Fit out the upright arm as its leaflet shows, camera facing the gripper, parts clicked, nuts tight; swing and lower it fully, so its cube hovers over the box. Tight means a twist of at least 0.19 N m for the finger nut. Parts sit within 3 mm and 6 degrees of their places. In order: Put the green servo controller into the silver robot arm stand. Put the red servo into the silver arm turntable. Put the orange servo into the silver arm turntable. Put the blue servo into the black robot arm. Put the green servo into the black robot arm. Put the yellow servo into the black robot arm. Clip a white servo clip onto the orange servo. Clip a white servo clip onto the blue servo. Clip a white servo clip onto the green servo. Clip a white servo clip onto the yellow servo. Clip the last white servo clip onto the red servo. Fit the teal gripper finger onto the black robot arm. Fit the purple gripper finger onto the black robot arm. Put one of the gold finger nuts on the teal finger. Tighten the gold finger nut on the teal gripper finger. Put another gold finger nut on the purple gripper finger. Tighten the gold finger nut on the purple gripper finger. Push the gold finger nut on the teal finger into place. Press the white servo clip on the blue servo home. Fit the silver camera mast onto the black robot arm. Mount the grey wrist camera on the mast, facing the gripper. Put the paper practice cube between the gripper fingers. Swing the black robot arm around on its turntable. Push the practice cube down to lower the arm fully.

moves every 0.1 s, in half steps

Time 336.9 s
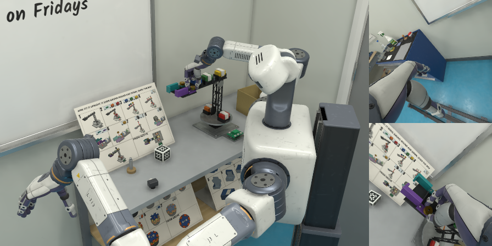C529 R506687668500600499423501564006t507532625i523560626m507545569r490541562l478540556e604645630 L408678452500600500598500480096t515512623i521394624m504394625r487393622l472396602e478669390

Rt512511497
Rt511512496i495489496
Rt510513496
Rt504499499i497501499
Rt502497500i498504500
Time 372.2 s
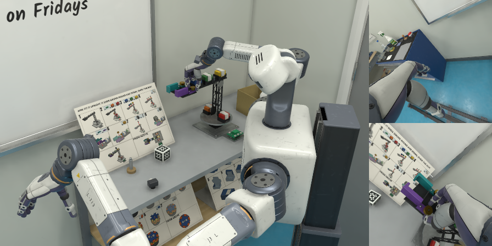C529 R506687668500600499423501564016t514526625i516568625m507545569r490541562l479541556e604645630 L408678452500600500598500480096t515512623i521394624m504394625r487393622l472396602e478669390

Rt485505500i515495500
Rt486508500i514493500
Rt493509499i506492499
Rt503511499i498490498
Rt509513499i493487497
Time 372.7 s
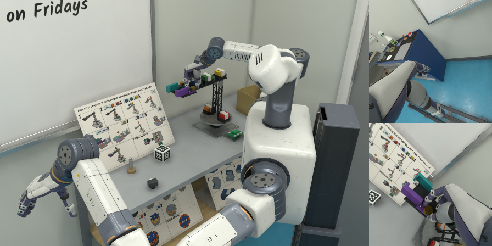C529 R506687668500600499423501564001t501536625i529558625m507545569r490541562l479541556e604645630 L408678452500600500598500480096t515512623i521394624m504394625r487393622l472396602e478669390

Rt512508500
Ri495492498
Rt511507499i495492497
Rt511507498i494492496
Rt512508498i493492496
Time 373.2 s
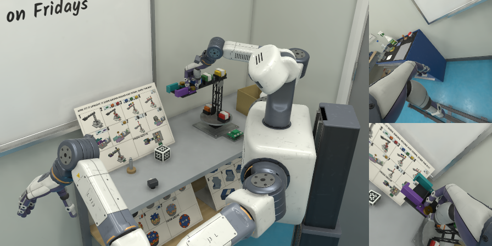C529 R506687668500600499423501564004t504534625i526559625m507545569r490541562l479541556e604645630 L408678452500600500598500480096t515512623i521394624m504394625r487393622l472396602e478669390

Rt512509497i493492496
Rt513511496i494491496
Rt512512496i495490496
Rt511513496
Rt505500500i497501500
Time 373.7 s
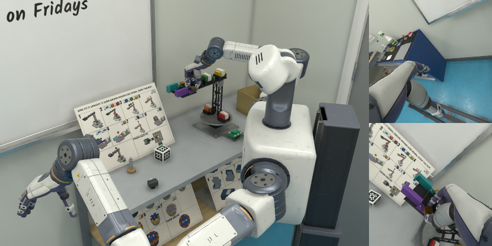C529 R506687668500600499423501564009t514530625i516563625m507545569r490541562l479541556e604645630 L408678452500600500598500480096t515512623i521394624m504394625r487393622l472396602e478669390

Rt503498500i499503500
R500500500t501496500i499505500
Rt499497500i501504500
Rt492499500i507502500
Rt486503500i512497500
